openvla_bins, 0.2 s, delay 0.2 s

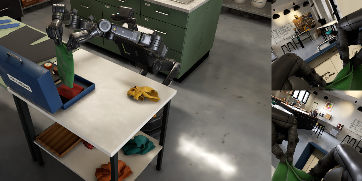R -424 -262 1506, 12 98 13, -17 15 -97, 0, tips 15 36 125, 25 47 125, 6 49 126, -10 43 56, -22 42 51. L -354 -224 1472, -54 71 45, 67 5 74, 0, tips 18 -40 125, 25 -51 126, 6 -50 125, -10 -43 55, -22 -42 51. Base. Camera 1044, 3 -79 -61

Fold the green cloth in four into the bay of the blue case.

122 135 124 125 127 129 1 128 128 128 128 128 128 128 128 128 128 128 128 128 128 128 122 136 123 126 127 129 0 128 128 128 128 128 128 128 128 128 128 128 128 128 128 128 128 128 128
